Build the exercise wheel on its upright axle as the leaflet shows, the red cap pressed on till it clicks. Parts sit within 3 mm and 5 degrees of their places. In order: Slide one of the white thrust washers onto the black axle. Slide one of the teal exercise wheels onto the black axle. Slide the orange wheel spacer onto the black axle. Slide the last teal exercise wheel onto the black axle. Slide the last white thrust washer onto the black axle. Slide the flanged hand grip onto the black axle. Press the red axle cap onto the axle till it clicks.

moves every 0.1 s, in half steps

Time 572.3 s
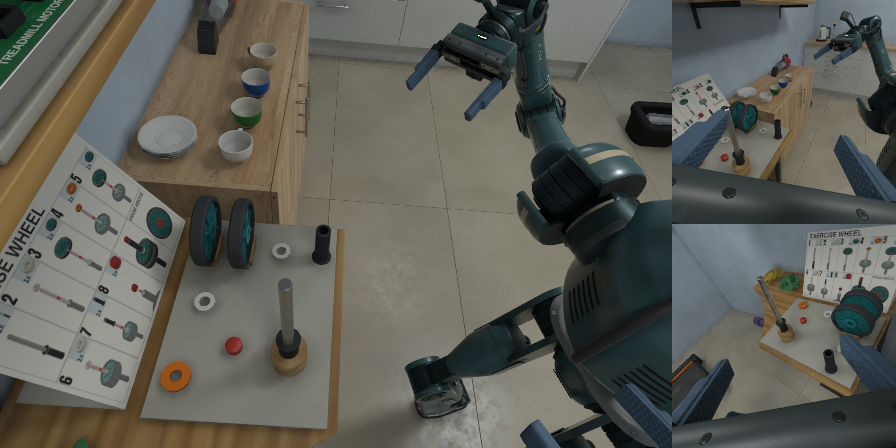C554 R549605393437545437433510574110e622643437 L558591272463522590592523532110e602643191

hold
B501498499
B502493498
B505486496
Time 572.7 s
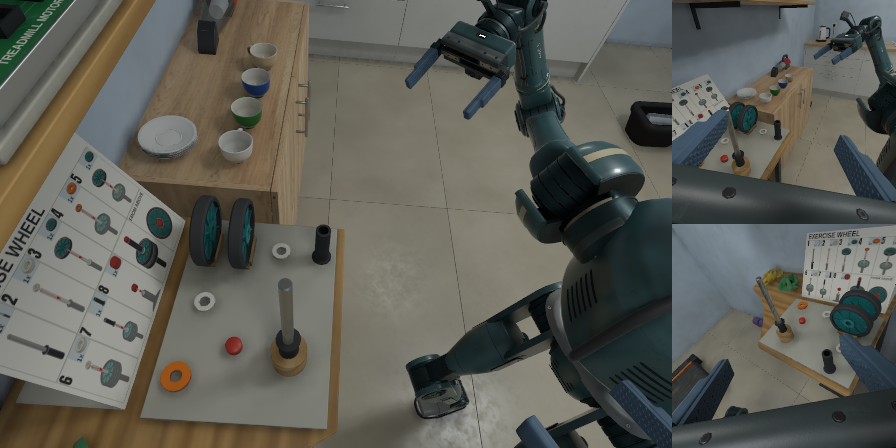C554 R548605394437545437434510574110e622643438 L557591274463522590592523532110e601643192

B507480494
B509474493
B510470492
B511467490
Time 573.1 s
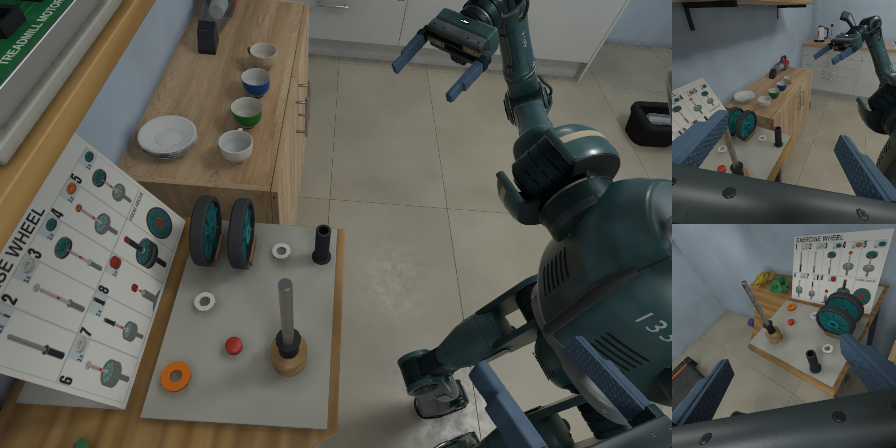C554 R543605406435545439435510576110e618643446 L549591285465522591593523530110e592643202

B512465490
B512465490
B511467490
B510469491
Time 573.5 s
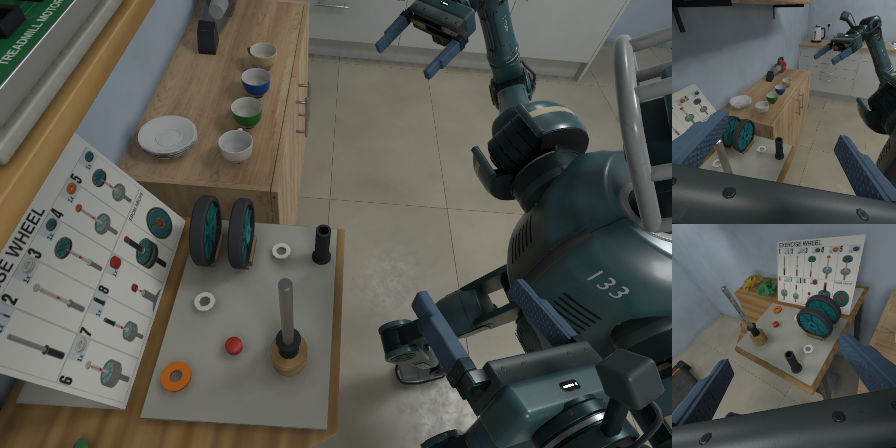C554 R536605421434545441438510577110e612643459 L538591301468522592594523527110e579643215

B509473492
B507479494
B505485496
B503491498
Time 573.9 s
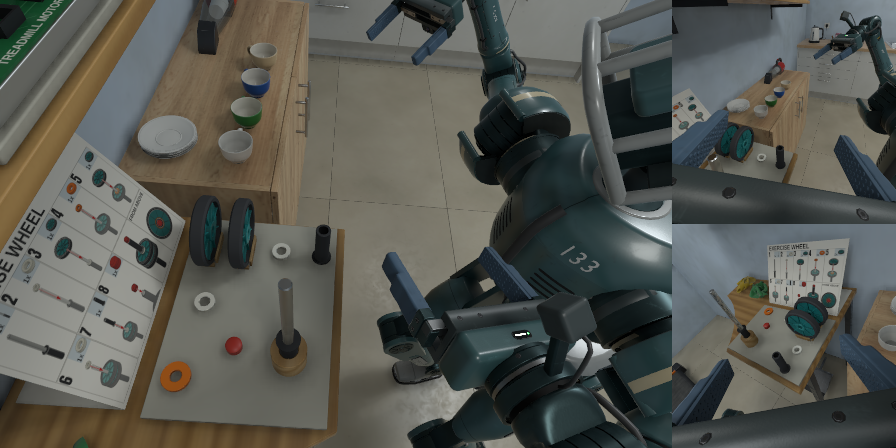C554 R533605430433545442439510578110e609643468 L533591309470522593594523525110e571643225

hold
hold
hold
hold
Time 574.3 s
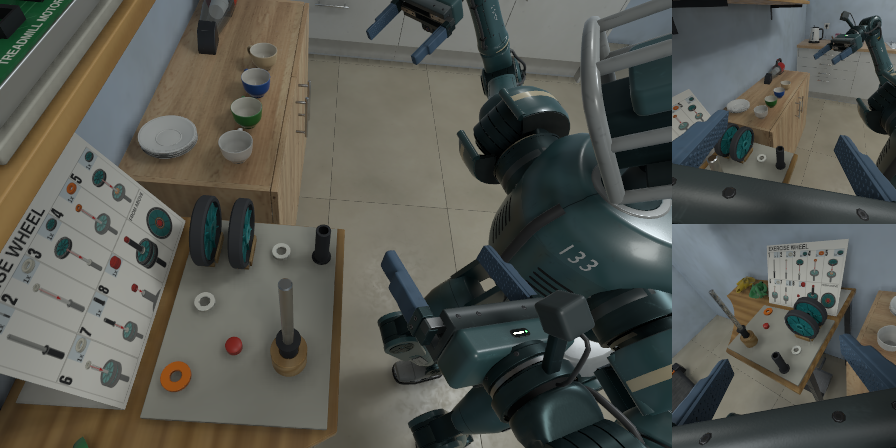C554 R533605430433545442439510578110e609643468 L533591309470522593594523525110e571643225

hold
hold
hold
R482506487500500500460
R461512471500500500460
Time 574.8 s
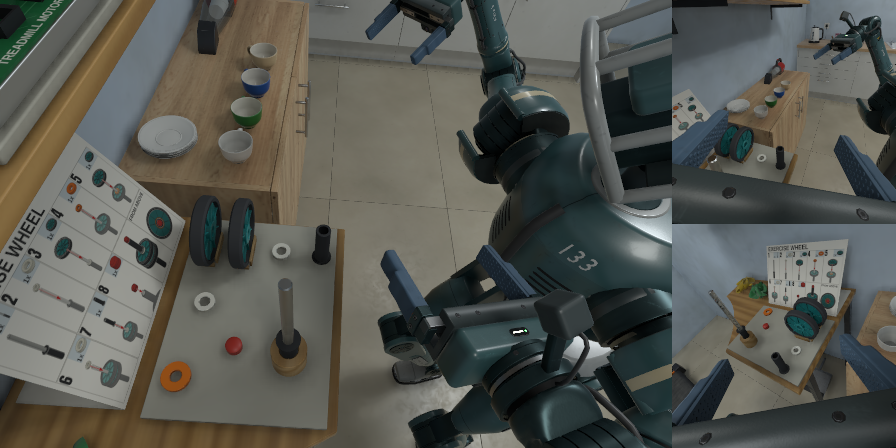C554 R531605429433545442439510579107e608643469 L533591309470522593594523525110e571643225

R441526454503496499460
R432538443506490499468
R428550441506486499500e460478515
R429558440506484499500e456478515
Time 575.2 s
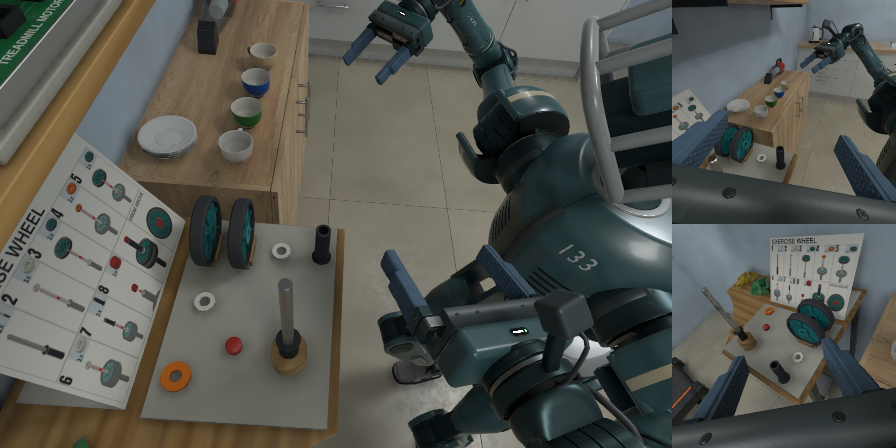C554 R518612418437548439434509575071e602638472 L533591309470522593594523525110e571643225

R435564441508482498500e454476514
R441570444510482499500
R443576448510482499500
R446582450508480498500
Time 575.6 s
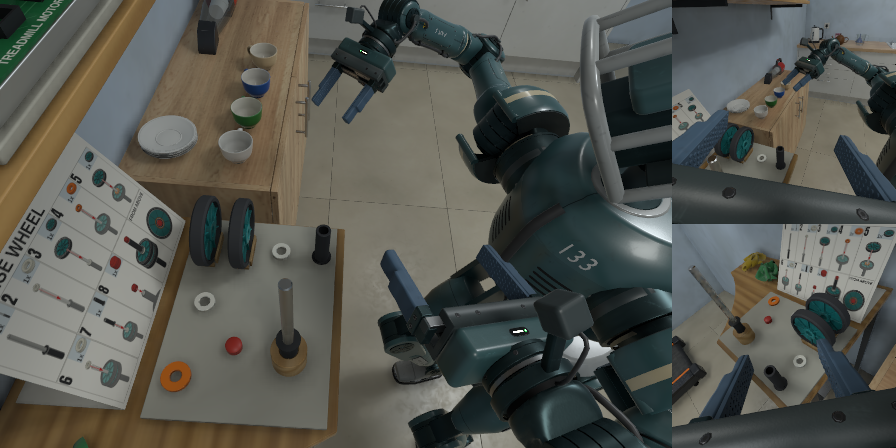C554 R504627406446553434425505566066e592632474 L533591309470522593594523525110e571643225

R452586452508480498500
R456590454511480497500
R461592457511480497500
R463594461510480499500
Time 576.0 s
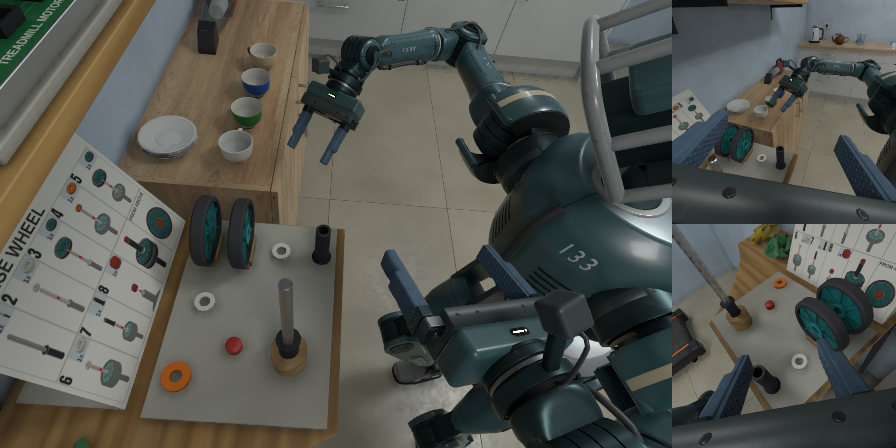C554 R495645396457558431416502554066e579626475 L533591309470522593594523525110e571643225

R467598463508482498500
R471600463508484498500
R474600465508484498500
R477600469507486500500
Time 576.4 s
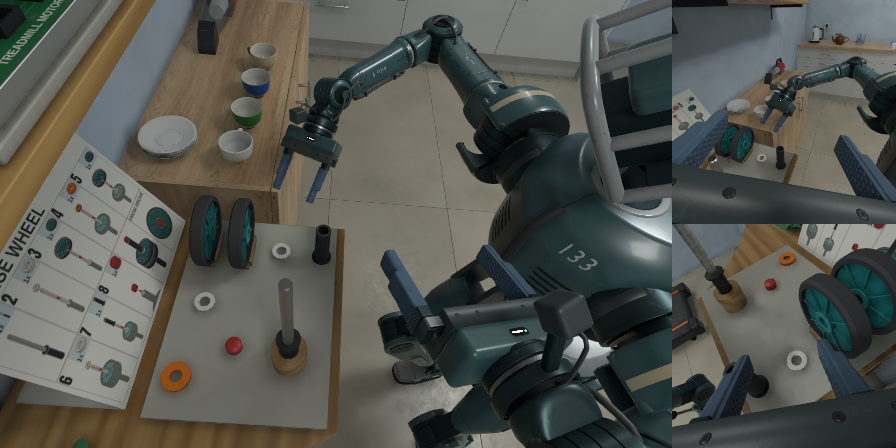C554 R488666388467563429409501542066e565623472 L533591309470522593594523525110e571643225

R480600471506492499500
R484596473503496499500
R488578478
R491556485e465502485
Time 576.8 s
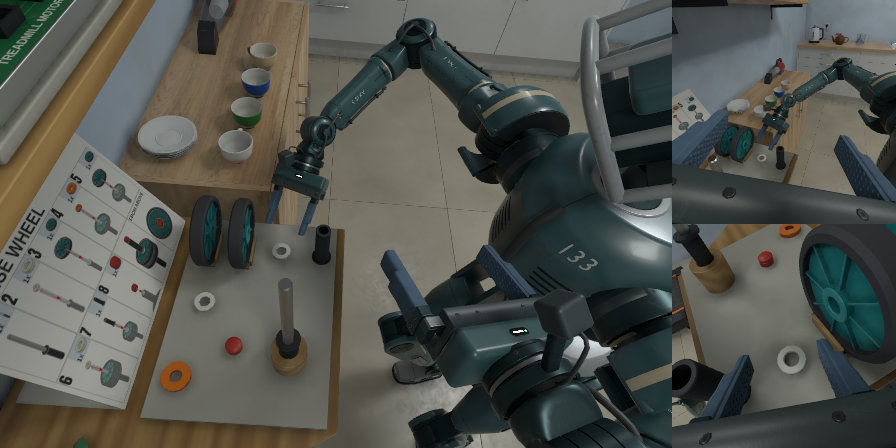C554 R484686382471565429407500538066e552624467 L533591309470522593594523525110e571643225

R495528492
hold
hold
hold
hold
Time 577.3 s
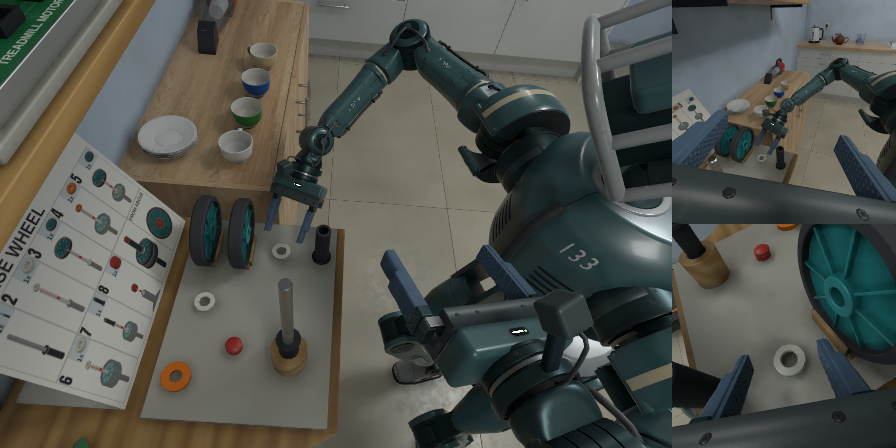C554 R484689381471565429408500538066e550624466 L533591309470522593594523525110e571643225

hold
R497514493
R492530486
R492538483499498502500
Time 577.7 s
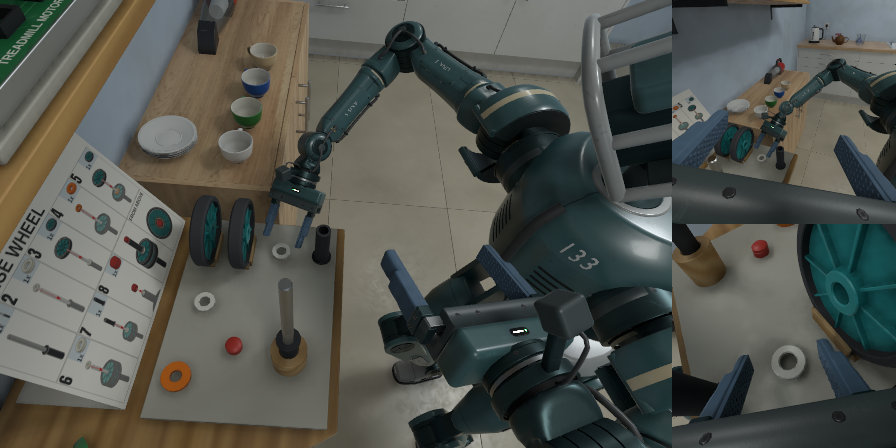C554 R483693379471564429407500538066e548625465 L533591309470522593594523525110e571643225

R494538487
R498534492
R498528496
R499516497
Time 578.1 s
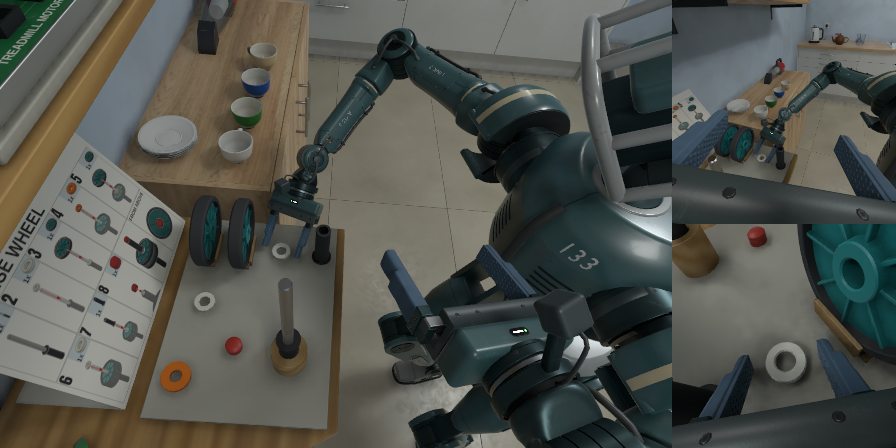C554 R482700377471564429407500537066e544628463 L533591309470522593594523525110e571643225

hold
R500500500
R500500500500500500460
R500500500500500500460
R500500500500500500460
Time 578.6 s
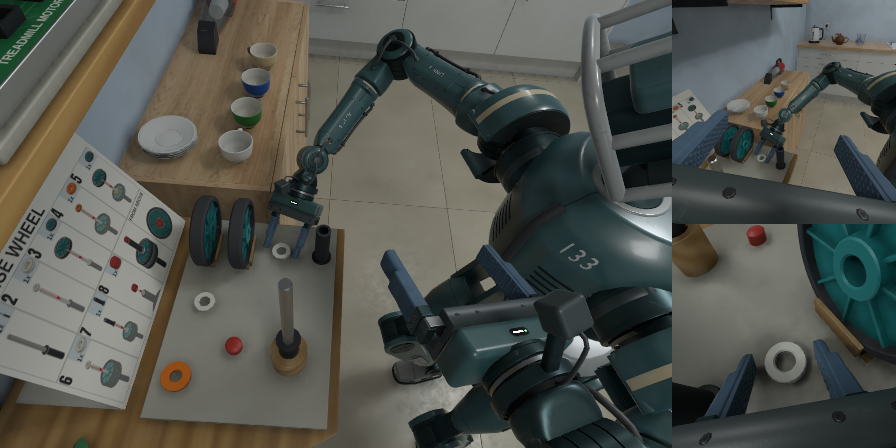C554 R482700377471564429407500537055e544628462 L533591309470522593594523525110e571643225

R500500500500500500460
R500500500500500500460
R500500500500500500490
R500500500500500500490
R500500500500500500490
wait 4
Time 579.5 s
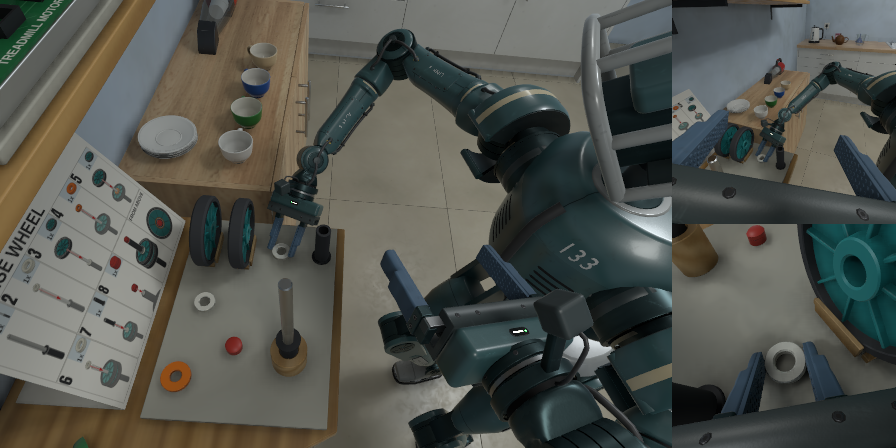C554 R482700377471564429407500537040e544628462 L533591309470522593594523525110e571643225

R500476500
R500448500500496500500
R500420496500490500500
R502402489500486500500
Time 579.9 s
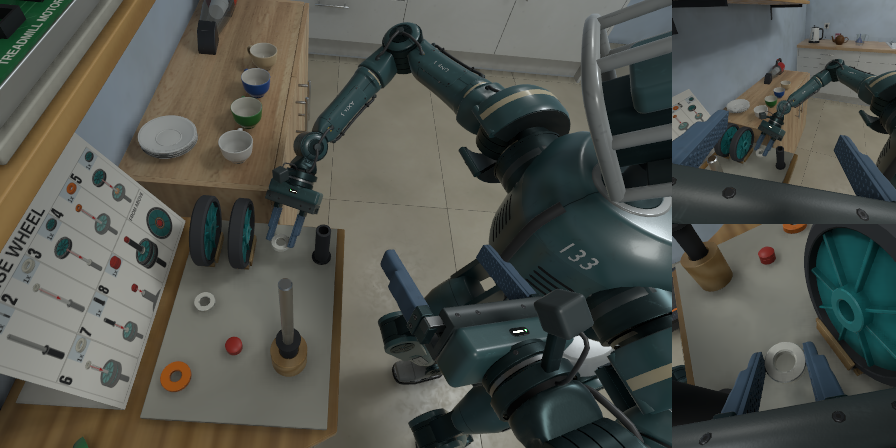C554 R482688377474564428406499533040e546625464 L533591309470522593594523525110e571643225

R502394485500484500500e508472505 Le498500499
R503392480498482499500
R504392474498480499500
R506394471500480500500
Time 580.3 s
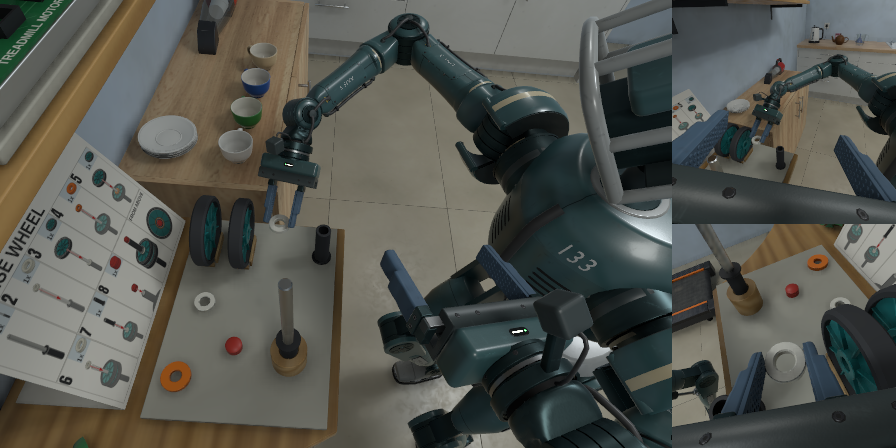C554 R483665372484564425402500520040e547620464 L533591309470522593594523525110e571643225

R508396465500478500500
R506398459500478500500
R507400455500478500500
R507404450500478500500e458460465
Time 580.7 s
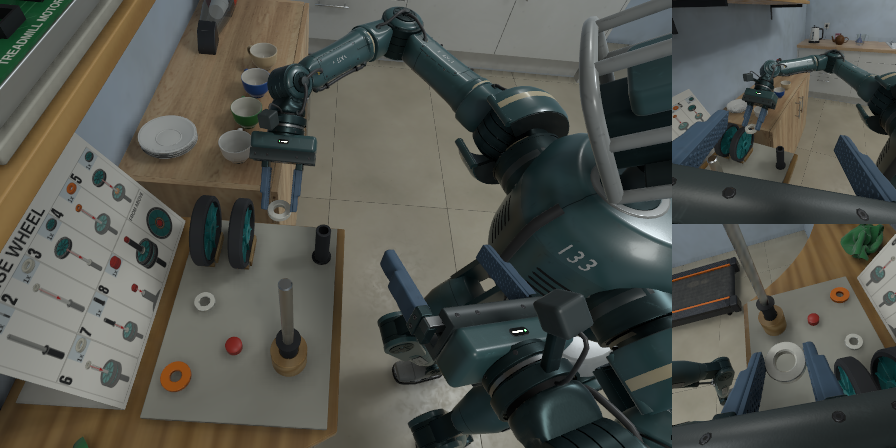C554 R485643364496564424400499504040e540615460 L533591309470522593594523525110e571643225

R506408445500478500500e455456458
R504412437500478500500e452456449
R506420426498480499500
R505430416497482501500
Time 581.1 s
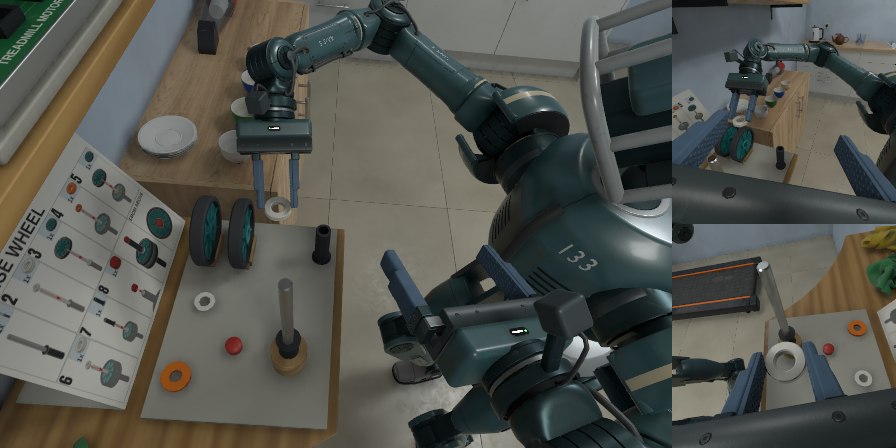C554 R487625350509564424401500488040e530605449 L533591309470522593594523525110e571643225

R506448407499484502500
R505466404500484500500
R506484419500488500500
R505494442e480484457
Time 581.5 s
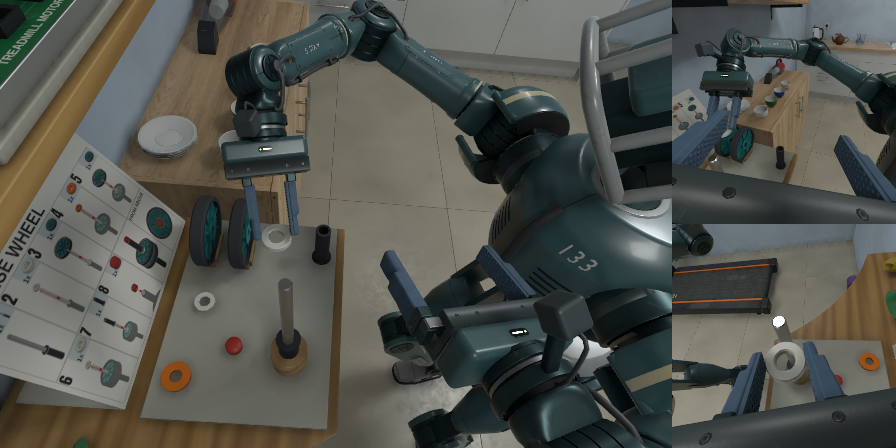C554 R488619331516565425402500478040e521600434 L533591309470522593594523525110e571643225

R504498472497498501500
R501500491
R500502500500500500500
R500500500
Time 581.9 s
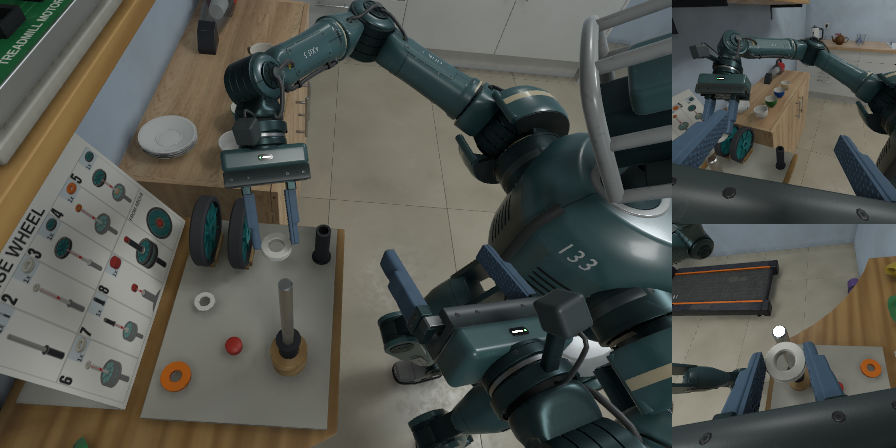C554 R488619329516564425402499478040e520599431 L533591309470522593594523525110e571643225

hold
R502500497
R505500480
R512500462498500499500
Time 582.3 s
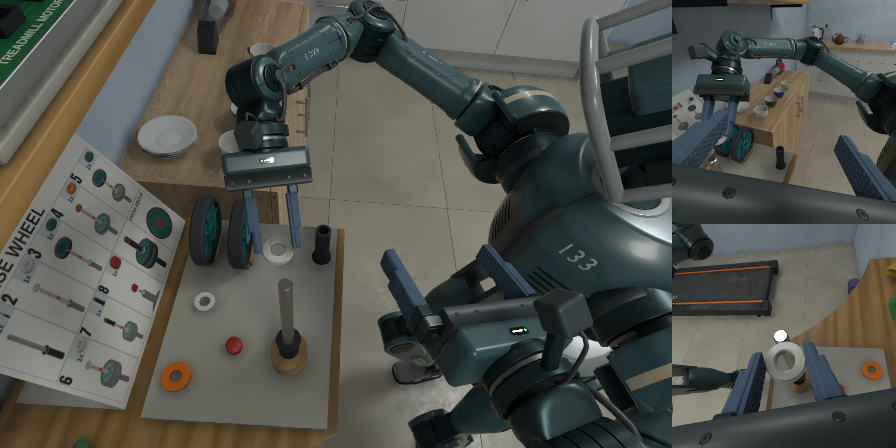C554 R489618326517564425402499478040e519599430 L533591310470522593594523525110e571643225

R513504452
R513508452
R511512467
R506516483
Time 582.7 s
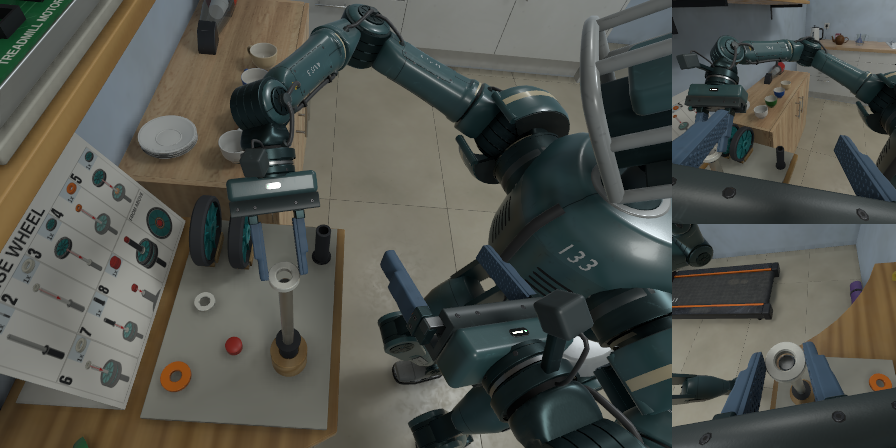C554 R492620318517564425402500478040e517598425 L533591309470522593594523525110e571643225

R501520494
R500522500
R502530501
R502542501e499512506
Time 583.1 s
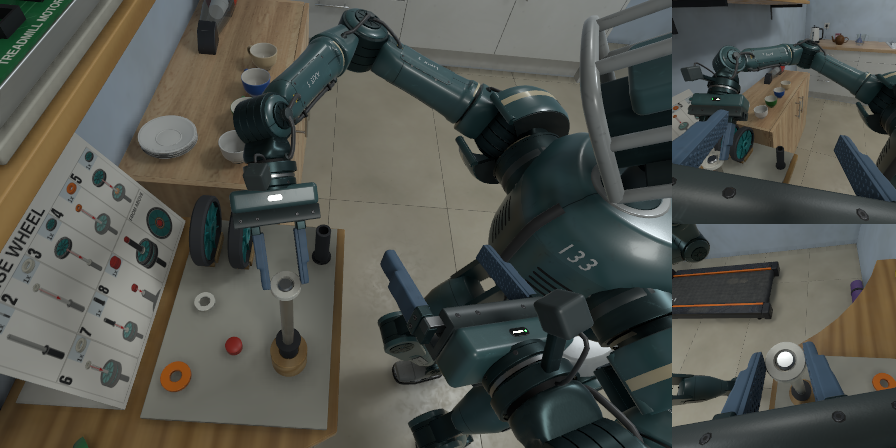C554 R492626318517563425402500478040e516600425 L533591309470522593594523525110e571643225

R500564500e497522508
R499584502e495534508
R501594503e493540507
R502594501e492542505
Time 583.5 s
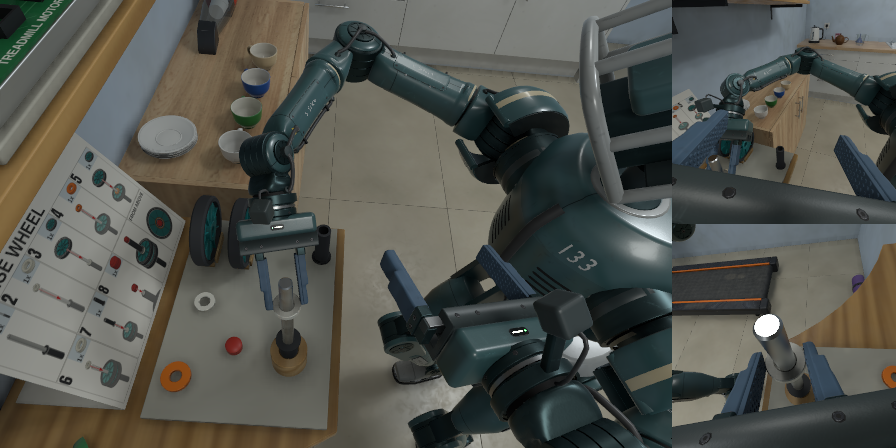C554 R492644318517563425402500478040e515606426 L533591309470522593594523525110e571643225

R502596501e493542503
R500596500e494542501
R502590501e493542496
R502582501e495542497
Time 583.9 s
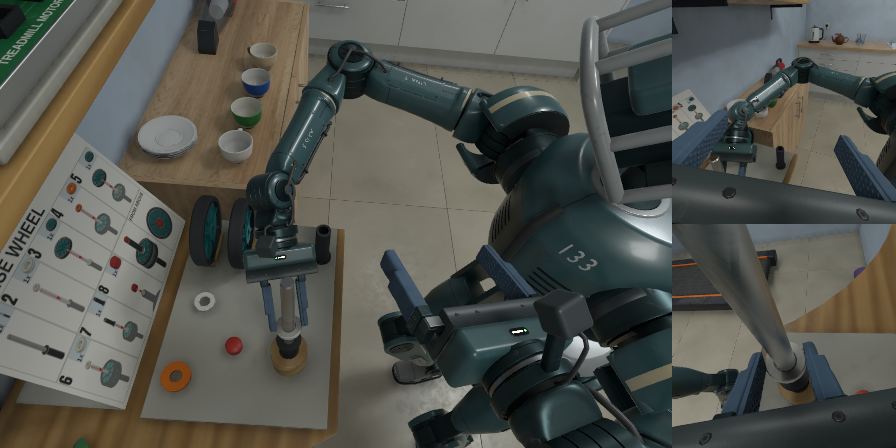C554 R492663318517563425402500478040e514616426 L533591309470522593594523525110e571643225

R502564501e496532495
R500544500e498520496
R500528500e497512493
R500518500
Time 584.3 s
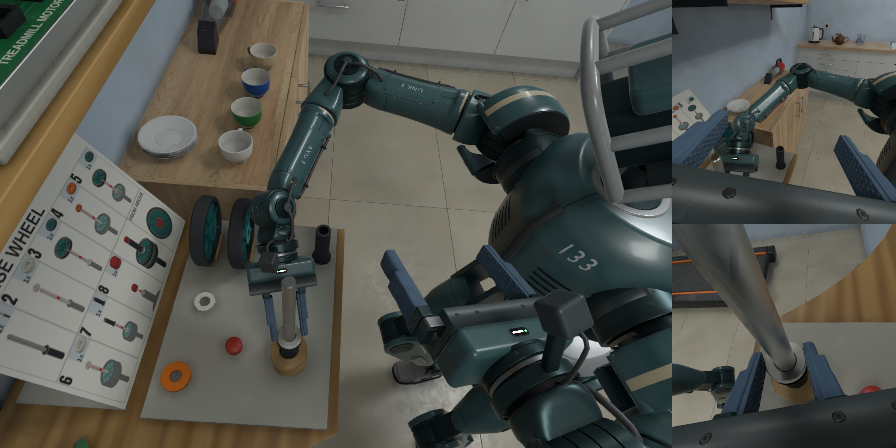C554 R492672318517563424402500478040e513621425 L533591309470522593594523525110e571643225

hold
hold
hold
R502502501500500500514
hold
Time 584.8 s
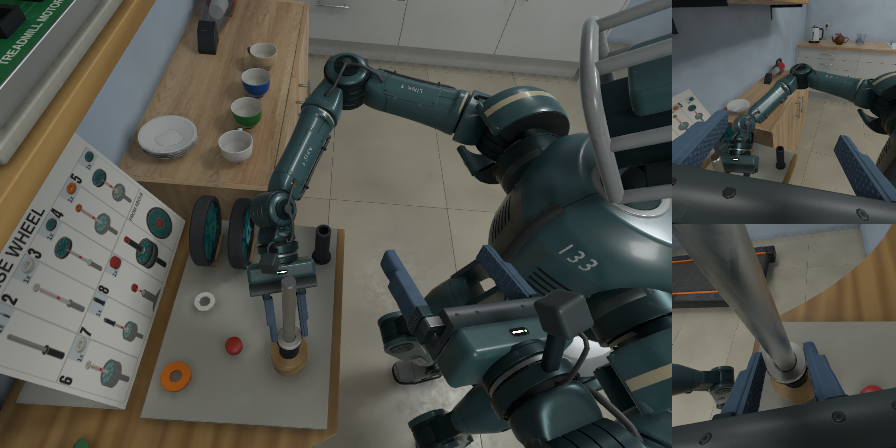C554 R492673318517563424402499478045e513621425 L533591309470522593594523525110e571643225

hold
hold
R496494510500500500504
R492488528
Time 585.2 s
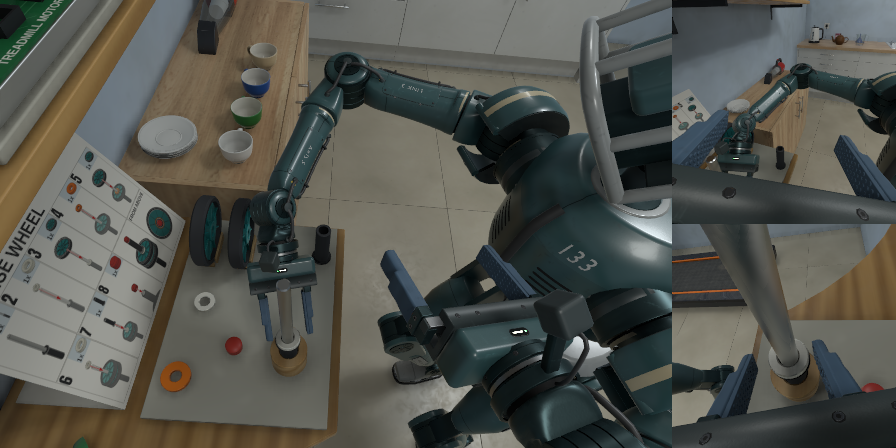C554 R492672319517563424402499478058e513621426 L533591309470522593594523525110e571643225

R484478552
R476472572502502501500
R471466585504504500500
R468466593509506501500
